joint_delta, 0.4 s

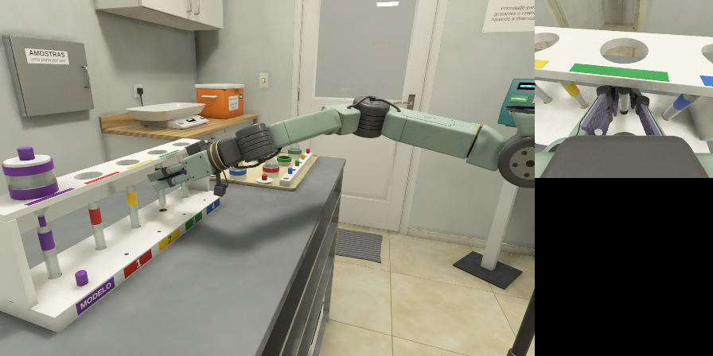R joints 2 100 -99 79 -143 53 -101, 904 459 106, 83 38 -40, 42 -91 0, 16. Torso joints 619. Base. Camera 301 870 343, 56 -77 -32, -81 -59 2

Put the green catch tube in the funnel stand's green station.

R500483490502472496519493 B500500500
